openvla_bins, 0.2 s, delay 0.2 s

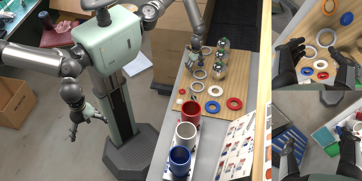R -194 152 1126, 11 63 77, 78 -54 33, 126, tips 0 -75 145, 23 74 147, 0 74 147, -23 74 147. L 409 -165 1903, 12 64 76, 89 -41 20, 66, tips 0 43 145, 23 -41 147, 0 -41 147, -23 -41 147. Base. Camera 2300, -12 -63 -76

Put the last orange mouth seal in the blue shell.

128 128 128 128 128 128 255 128 128 128 128 128 128 128 128 128 128 128 128 124 112 156 129 127 125 134 128 128 128 128 128 128 128 128 128 128 128 128 128 128 128
